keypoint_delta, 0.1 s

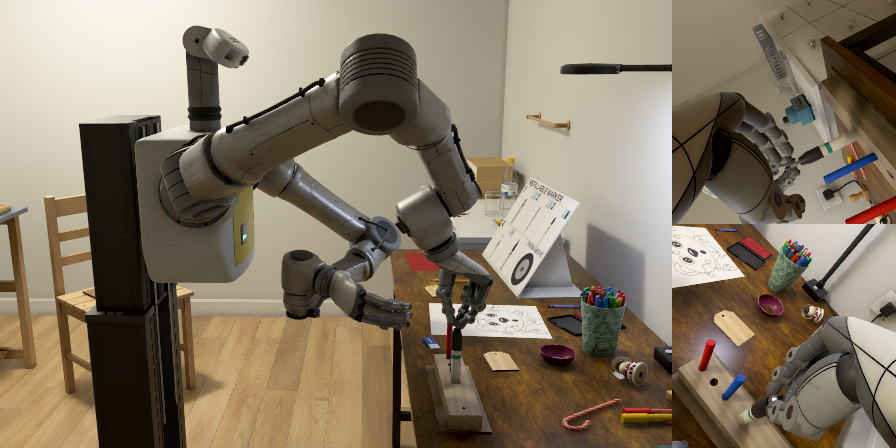R 224 459 1162, -9 100 2, 95 8 31, 1, tips 17 38 134, 26 58 136, 6 53 135, -11 46 60. L 123 472 1223, 98 21 4, -4 1 100, 42, tips 14 -22 134, 25 -80 135, 6 -80 135, -11 -80 131. Base. Camera 622, 0 23 97, 100 1 0

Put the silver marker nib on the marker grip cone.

R500504500505500501497499499t498513496i497491496m500498499r500500500 L500500500t500500500i500500500m500500500 B500500500
